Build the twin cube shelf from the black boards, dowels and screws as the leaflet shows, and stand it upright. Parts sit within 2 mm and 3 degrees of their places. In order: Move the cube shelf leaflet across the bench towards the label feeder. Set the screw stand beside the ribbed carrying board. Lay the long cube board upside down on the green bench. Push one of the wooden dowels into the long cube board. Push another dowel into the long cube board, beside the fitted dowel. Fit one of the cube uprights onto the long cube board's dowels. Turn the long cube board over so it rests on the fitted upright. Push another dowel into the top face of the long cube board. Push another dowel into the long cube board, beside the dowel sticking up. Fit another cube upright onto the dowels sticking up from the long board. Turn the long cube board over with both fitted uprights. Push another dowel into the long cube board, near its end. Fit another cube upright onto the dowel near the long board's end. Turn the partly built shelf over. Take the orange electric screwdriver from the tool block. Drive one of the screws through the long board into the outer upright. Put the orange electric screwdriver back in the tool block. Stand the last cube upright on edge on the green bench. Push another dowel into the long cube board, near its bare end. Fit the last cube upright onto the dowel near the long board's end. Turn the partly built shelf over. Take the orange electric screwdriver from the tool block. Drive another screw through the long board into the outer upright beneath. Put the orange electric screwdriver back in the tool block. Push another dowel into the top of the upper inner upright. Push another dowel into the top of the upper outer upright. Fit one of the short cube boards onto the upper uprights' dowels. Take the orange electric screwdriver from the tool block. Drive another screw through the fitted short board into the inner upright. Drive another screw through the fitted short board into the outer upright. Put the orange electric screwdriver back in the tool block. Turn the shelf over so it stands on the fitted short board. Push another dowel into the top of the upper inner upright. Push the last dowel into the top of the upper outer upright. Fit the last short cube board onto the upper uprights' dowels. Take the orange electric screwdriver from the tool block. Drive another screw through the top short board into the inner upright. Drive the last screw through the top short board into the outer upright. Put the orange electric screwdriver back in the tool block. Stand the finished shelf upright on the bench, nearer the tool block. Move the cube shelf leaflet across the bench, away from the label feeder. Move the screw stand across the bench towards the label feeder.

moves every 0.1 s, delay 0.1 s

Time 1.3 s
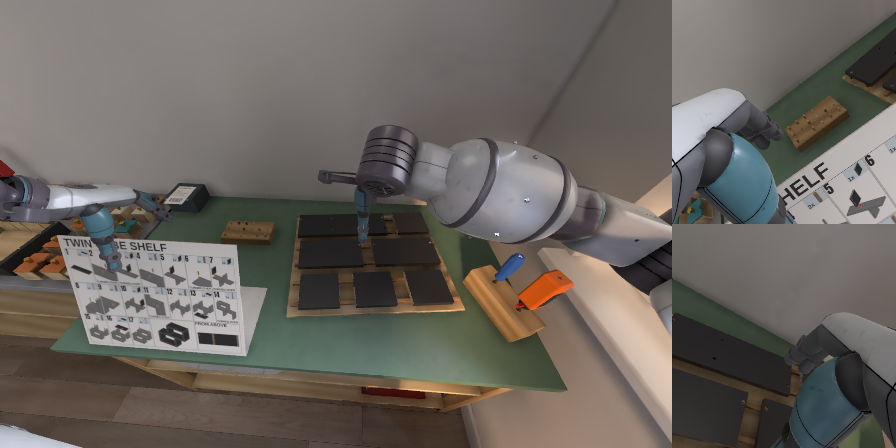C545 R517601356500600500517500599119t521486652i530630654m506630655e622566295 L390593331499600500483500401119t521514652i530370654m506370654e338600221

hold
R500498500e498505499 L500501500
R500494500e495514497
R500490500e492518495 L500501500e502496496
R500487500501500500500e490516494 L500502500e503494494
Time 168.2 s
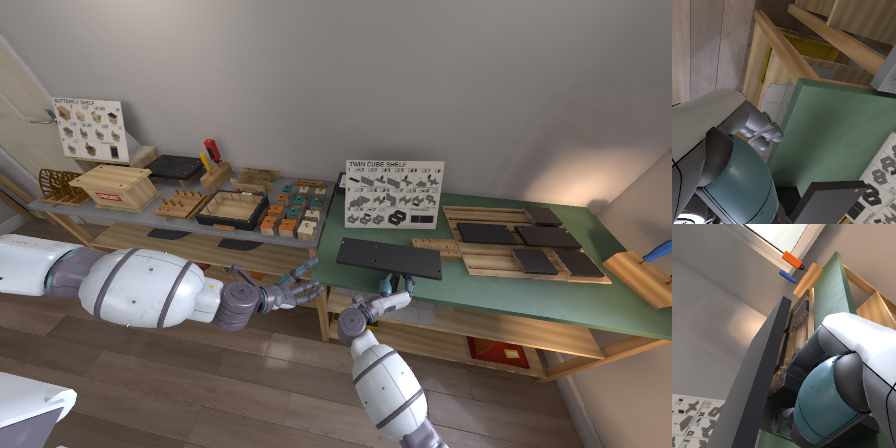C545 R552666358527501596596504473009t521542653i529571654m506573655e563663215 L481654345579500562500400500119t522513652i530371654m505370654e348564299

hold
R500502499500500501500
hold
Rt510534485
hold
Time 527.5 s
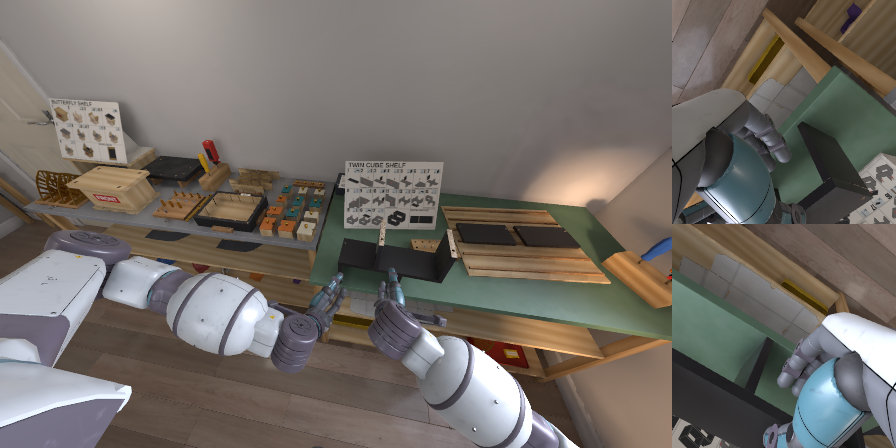C545 R539655339516514598494599487048t521524653i529592655m506592655e614643227 L499657339550501587500400501051t521478653i530407655m506407655e374594313

R496496474t500499500i501500500
R497498483500501500500
R499499493
hold
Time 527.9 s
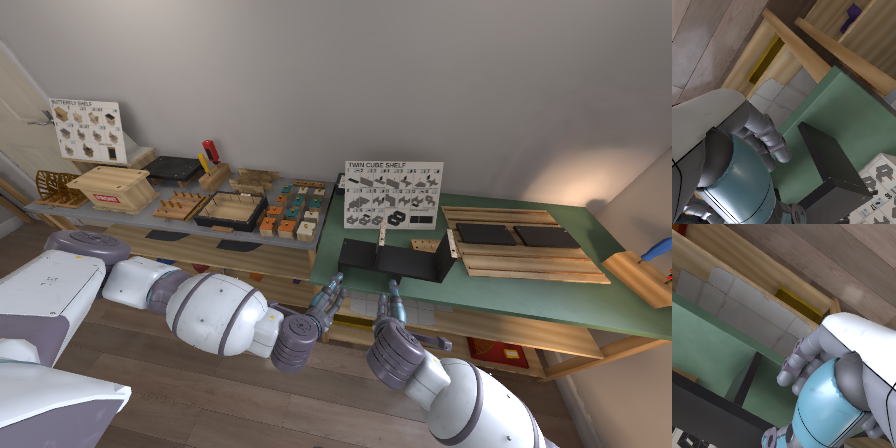C545 R537654329517513598494599487051t521523653i530593655m506593655e614644220 L499657339550501587500400500051t521478653i530407655m506407655e374594313

hold
hold
B500498500
B500494500
R500500500 B500489500
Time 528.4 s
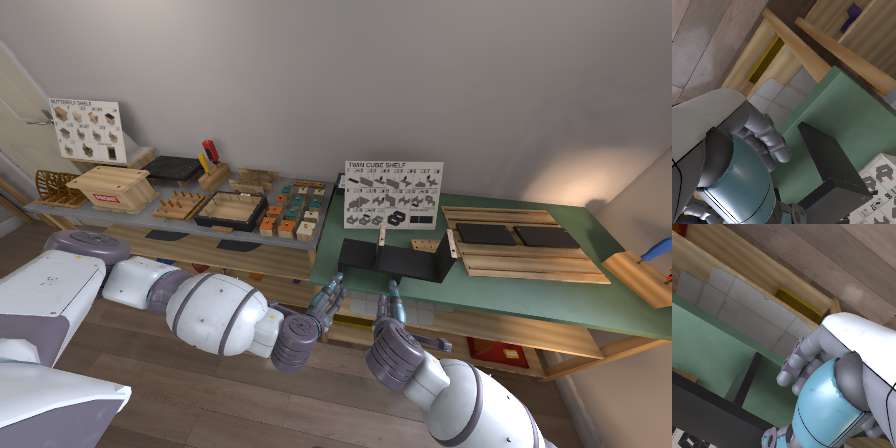C545 R538654329517513598494599488051t521523653i530593655m506593655e615644219 L499657339550500587500400500051t521478653i530407655m506407655e374594313

B499484500
B499480500
B499476500
B500473501
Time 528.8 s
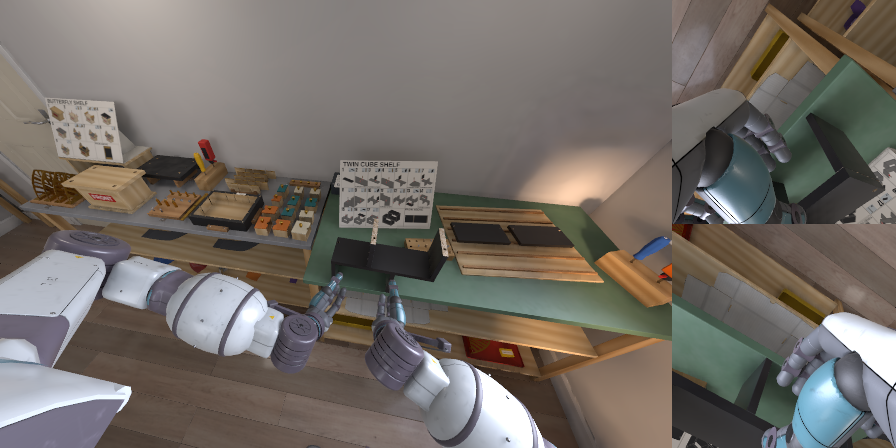C545 R537654329517513598494599488051t521523653i530593655m506593655e614644220 L499657339550501587500400500051t521478653i530407655m506407655e374594313

B500470501
B499467500
B499464500
R501500499 B499462500
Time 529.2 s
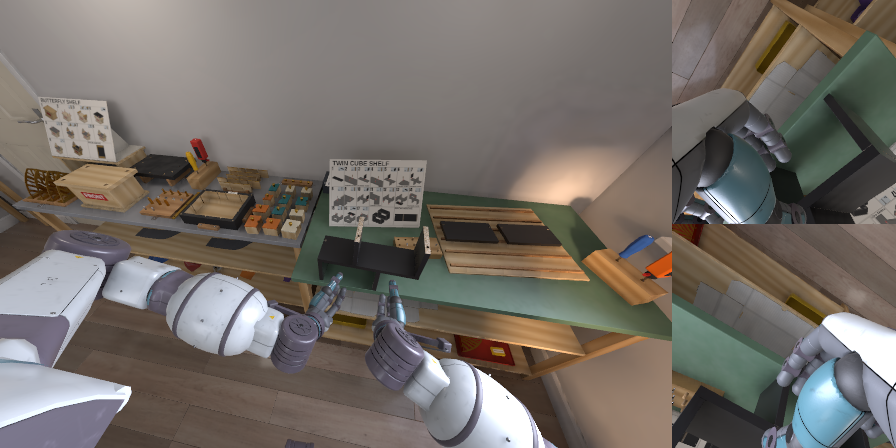C545 R537654329517513598494599487051t521523653i530593655m506593655e612644220 L499657339550501587500400501051t521478653i530407655m506407655e372594313

B499461501
B499460500
B499460500
B499460500
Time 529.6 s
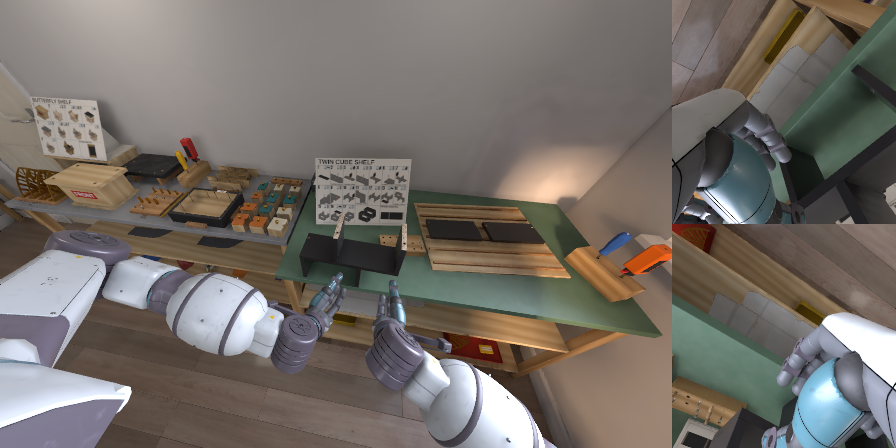C545 R537654329517513598494599488051t521523653i530593655m506593655e612644220 L499657339550501587500400500051t521478653i530407655m506407655e372594314

B499461501
B499462501
B499464500
B499467500
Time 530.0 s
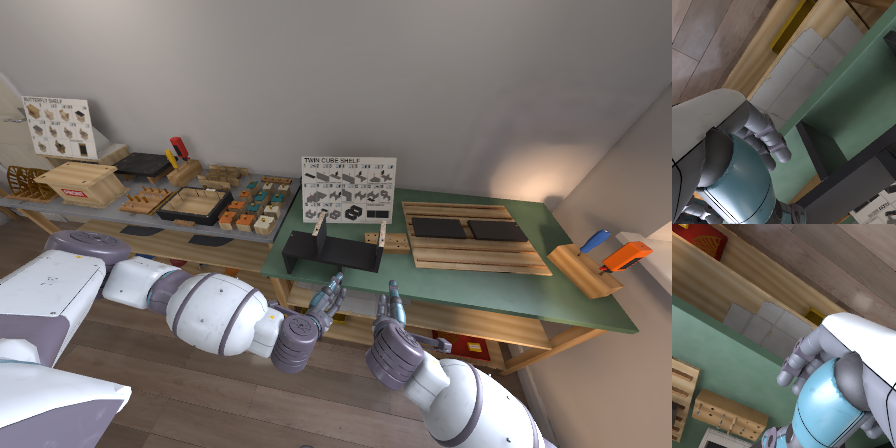C545 R537654329517513598494599488051t521523653i530593655m506593655e612644220 L499657339550501587500400500051t521478653i530407655m506407655e372594314

B499470500
B500473501
B500476500
B500480500
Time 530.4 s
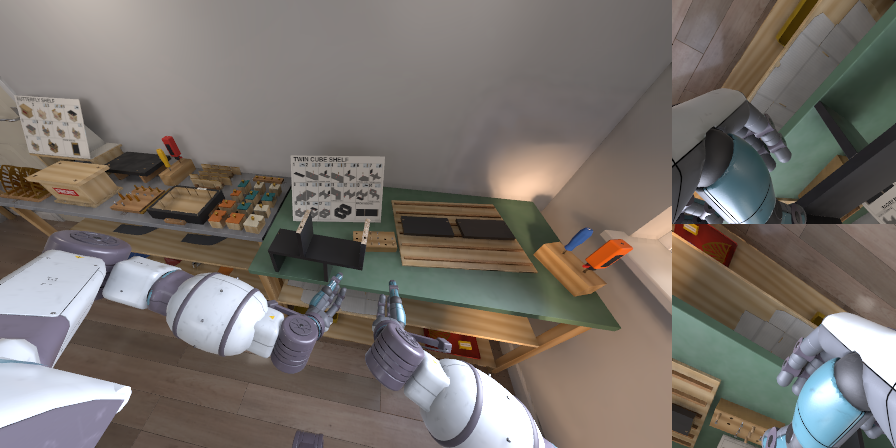C545 R537654329517513598494599488051t521523653i530593655m506593655e612644220 L499657339550501587500400500051t521478653i530407655m506407655e372594314

B499485500
B499489501
B500494500
hold
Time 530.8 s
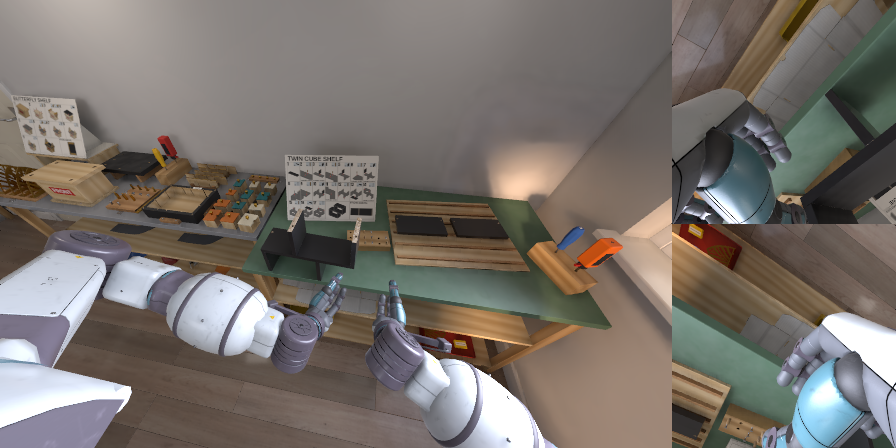C545 R537654329517513598494599488051t521523653i530593655m506593655e614644220 L498657339550501587500400500051t521478653i530407655m506407655e373594314

hold
hold
hold
hold
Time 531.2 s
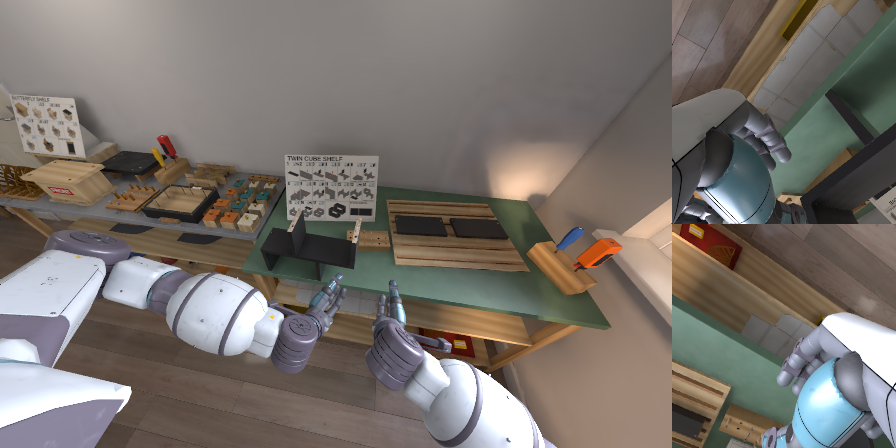C545 R537654329517513598494599487051t521523653i530593655m506593655e614644219 L499657339550501587500400501051t521478653i530407655m506407655e374594313

R505500503501500502500i500501500m500501500
R510501509501500505500t500496500i500504500m500504500
R519503517502501508500t500493500i500507500m500507500
R527504524503501512500
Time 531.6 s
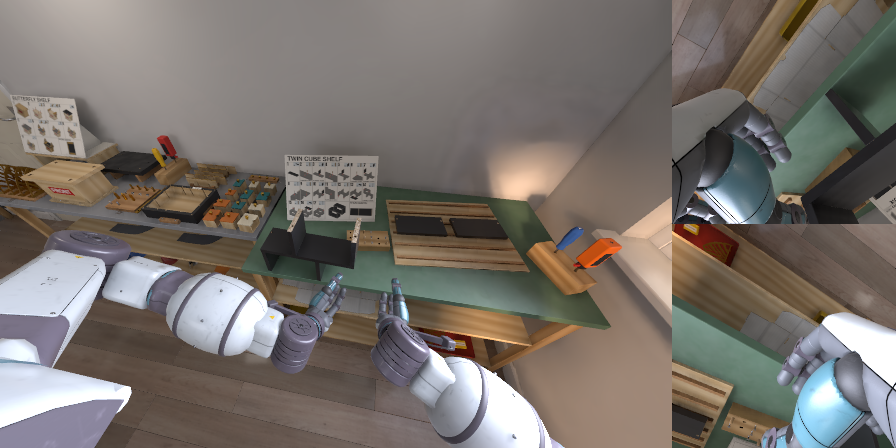C545 R540654332517513598489599489055t521521653i530595655m506596655e616643219 L499657339550501587500400500051t521478653i530407655m506407655e374594313

R536505530504501515500i500504500
R541505533504501518500
R544505533503502519500
R545504532502502519500e529473491
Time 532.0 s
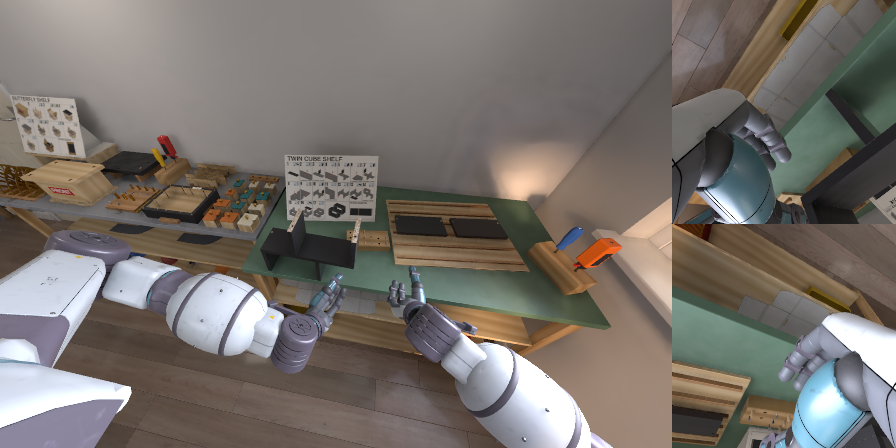C545 R554656344517511598468594495064t521516653i530600655m506600655e627635216 L499657339550501587500400500051t521478653i530407655m506407655e374594313

R546502531502502519500
R546501529502502519500
R547500526501503519500
R548499523499504519500
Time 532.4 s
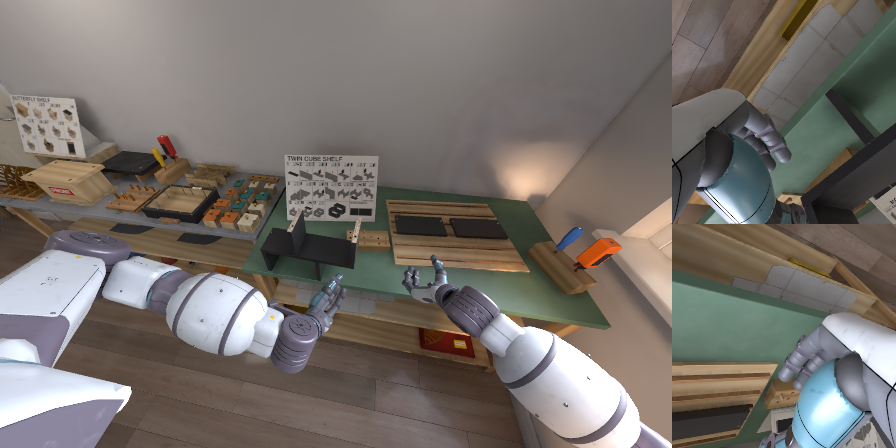C545 R575657358518514597441580499065t521516653i530601655m506600655e640621213 L499657339550501587500400500051t521478653i530407655m506407655e374594313

R549498520499505518500
R550496517498505518500
R549496513498506518500e522467499
R549493510497507517500e520467498
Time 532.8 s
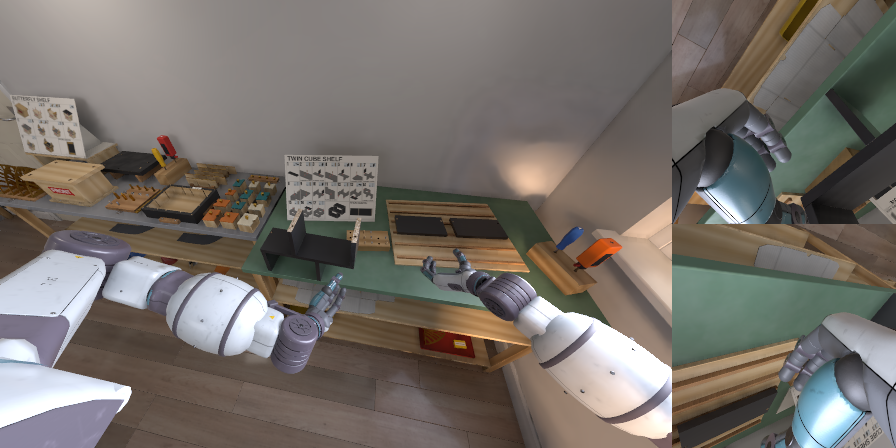C545 R593656364521521596424565502065t521516653i530601655m506600655e648611213 L499657339550501587500400500051t521478653i530407655m506407655e374594313

R548494507496508516500
R548490506496509516500
R547492502496509516500
R547490500496510515500
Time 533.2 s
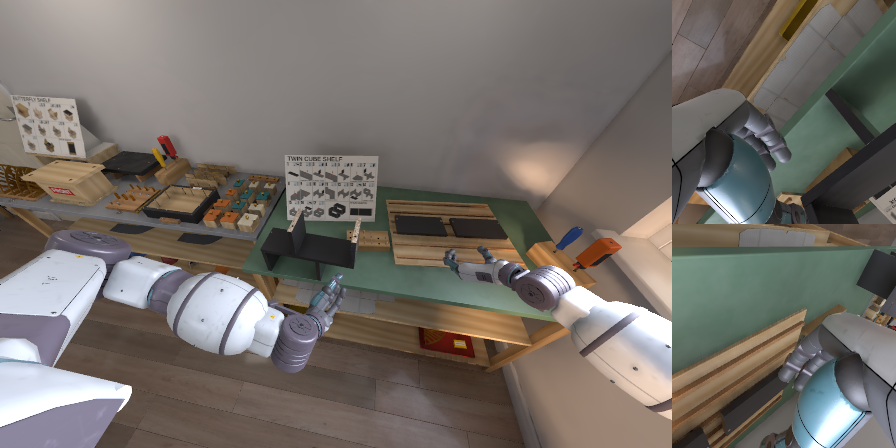C545 R613654367526531591411545510065t521516653i530601655m506600655e655598213 L499657339550501587500400500051t521478653i530407655m506407655e374594313

R547488498495510514500
R544488496494510514500
R543487495494511514500
R542487495495512514500
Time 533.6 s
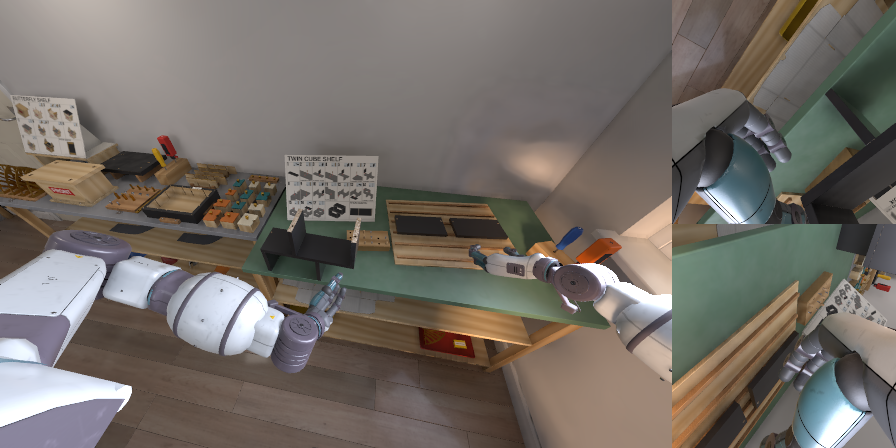C545 R634649365532545583406525522065t521516653i530601655m506600655e662582210 L499657339550501587500400500051t521478653i530407655m506407655e374594313

R541487495495512514500
R540487494494512513500
R539487494493512513500
R538486494494512512500
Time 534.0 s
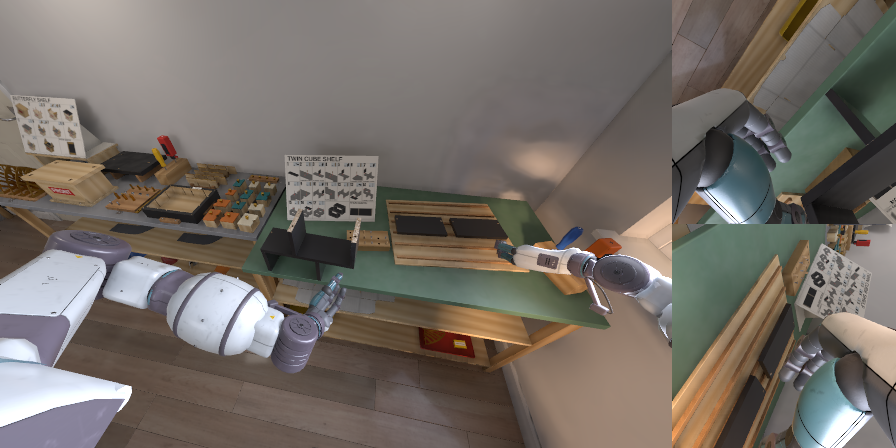C545 R649645363535557575407511535065t521516653i530601655m506600655e663577208 L499657339550501587500400500051t521478653i530407655m506407655e374594313

R537486495494513512500
R536487495493513512500
R535485496493512512500
R534486496493512512500
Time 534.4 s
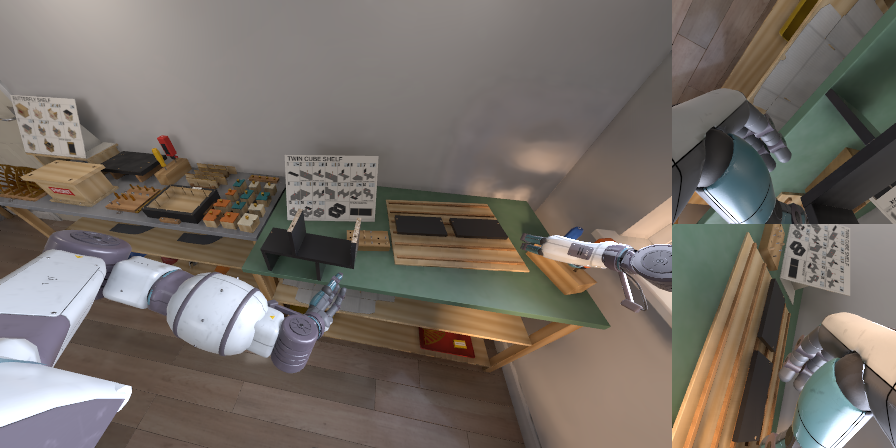C545 R664640360536570562414499551065t521516653i530601655m506600655e665571207 L499657339550501587500400500051t521478653i530407655m506407655e374594313

R533486496493513512500
R532486497493513512500
R531486498493513511500
R530487499492513511500
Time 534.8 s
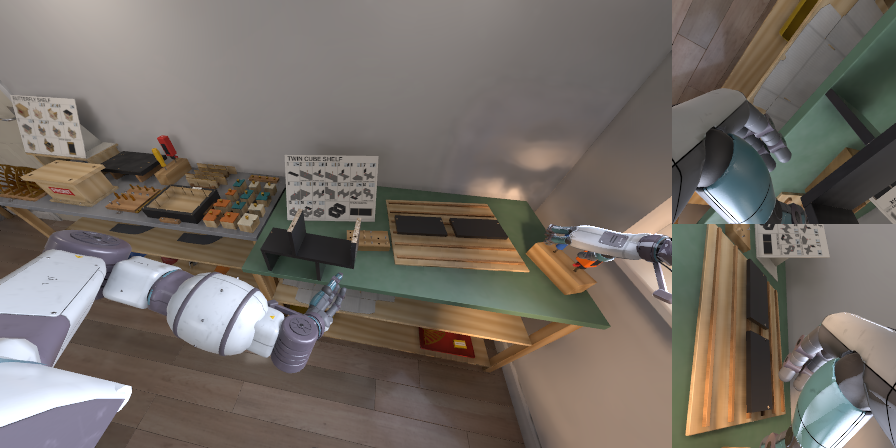C545 R679634358532582547427490567065t521516653i530601655m506600655e666568208 L499657339550501587500400500051t521478653i530407655m506407655e374594313

R529487500492513511500
R528486502492513511500
R527487503492513511500
R526487504492514510500
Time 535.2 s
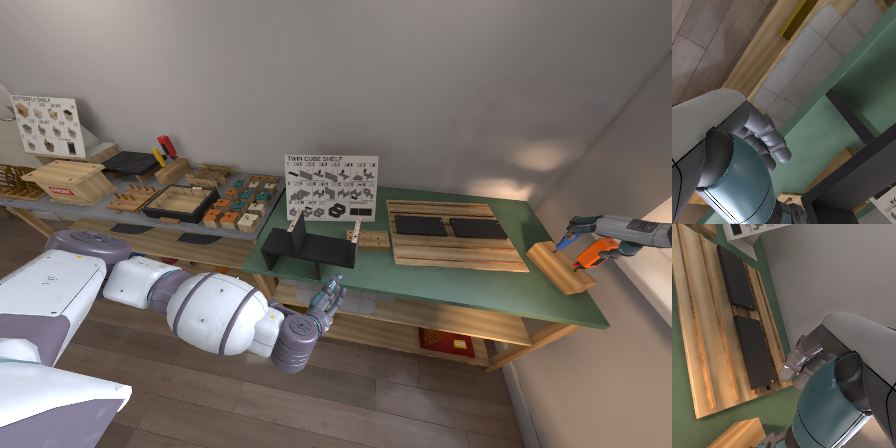C545 R689629357525591534440487579065t521516653i530601655m506600655e666569212 L499657339550501587500400500051t521478653i530407655m506407655e374594313

R526487504492514510500
R525487505492513510500
R525488505491513510500
R524488507491514509500
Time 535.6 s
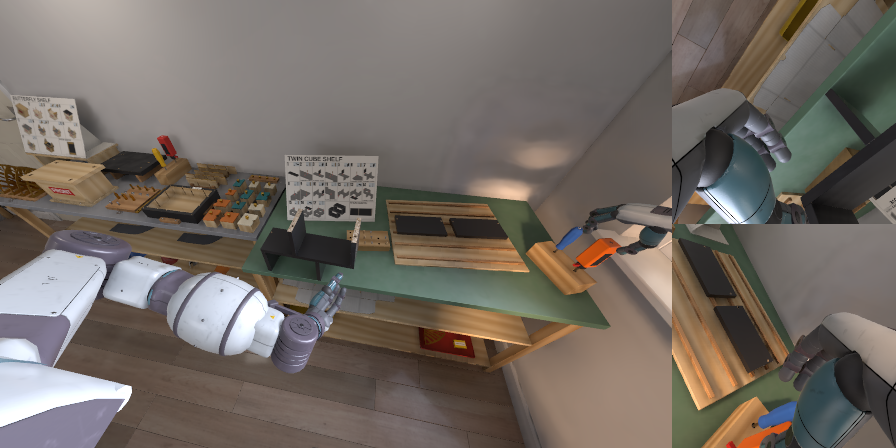C545 R699624358515597519458489590065t521516653i530601655m506600655e665572220 L499657339550501587500400500051t521478653i530407655m506407655e374594313

R523488507492514509500
R521490507492513508500
R518497505494511507500
R514503505495509505500
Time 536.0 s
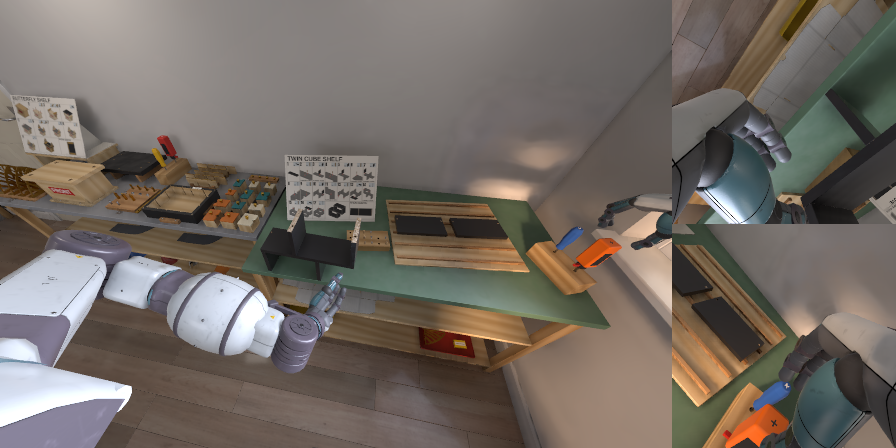C545 R708620360503600505478496598065t521516653i530601655m506600655e662573235 L499657339550501587500400500051t521478653i530407655m506407655e374594313

R509509502497505503500
R504510502498502501500
R501508500e500499500
R500504500
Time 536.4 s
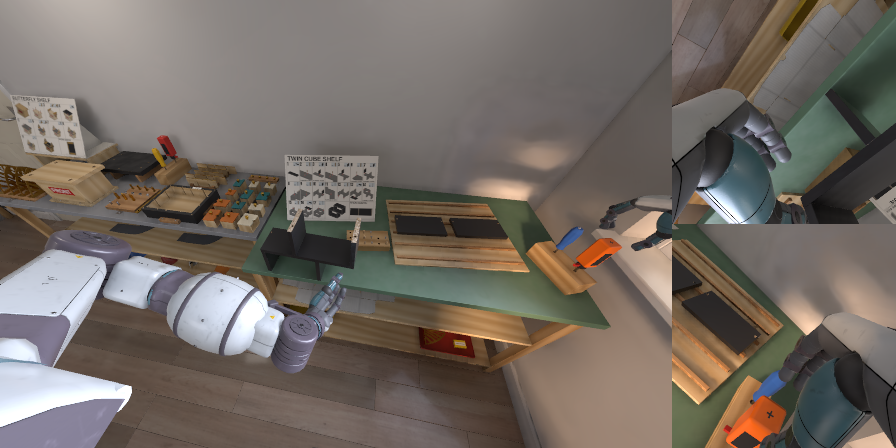C545 R711623361499600501483499599065t521516653i530601655m506600655e661574239 L499657339550501587500400500051t521478653i530407655m506407655e374594313

R500501500
hold
hold
hold
R500502500501502499500
